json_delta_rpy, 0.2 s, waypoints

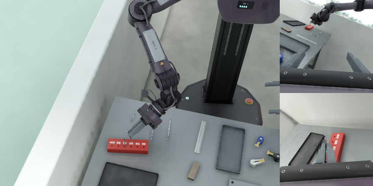R 626 -469 83, 56 -69 -46, -82 -39 -42, 3. L 438 79 111, 3 -99 -11, -97 -6 25, 110. Camera 1531 -391 1437, -63 -3 -77, -6 100 1

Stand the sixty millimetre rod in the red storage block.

{"right": {"position": {"x": 13.3, "y": 6.9, "z": -1.2}, "rotation": {"roll": -16.7, "pitch": 10.1, "yaw": 4.6}, "grip": 0.00}, "left": {"position": {"x": -0.1, "y": 0.0, "z": 0.0}, "rotation": {"roll": 0.0, "pitch": -0.1, "yaw": 0.0}}}
